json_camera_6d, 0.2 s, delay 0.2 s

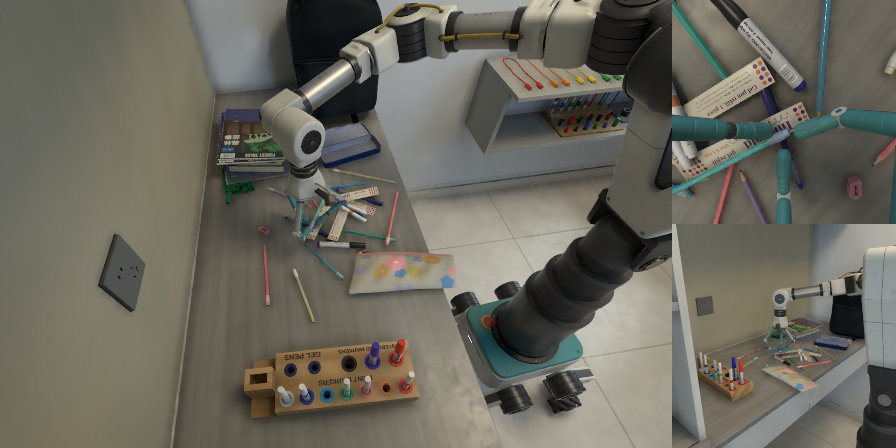R -63 17 868, 2 64 77, -97 19 -13, 23, tips 0 -18 167, 15 9 167, -16 9 168. Base. Camera 697, -3 -61 -79
{"arm": {"position": [-0.063, 0.017, 0.868], "rotation": [0.226, 0.744, -0.628, -0.974, 0.186, -0.129], "gripper": 0.023, "thumb": [0.000, -0.018, 0.167], "index": [0.015, 0.009, 0.167], "middle": [-0.016, 0.009, 0.168]}, "base": [0.000, 0.000, 0.000]}

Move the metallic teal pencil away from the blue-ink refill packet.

{"arm": {"position": [-0.063, 0.024, 0.876], "rotation": [0.226, 0.744, -0.629, -0.974, 0.185, -0.131], "gripper": 0.023, "thumb": [0.000, -0.018, 0.167], "index": [0.015, 0.009, 0.167], "middle": [-0.015, 0.009, 0.168]}, "base": [0.000, 0.000, 0.000]}
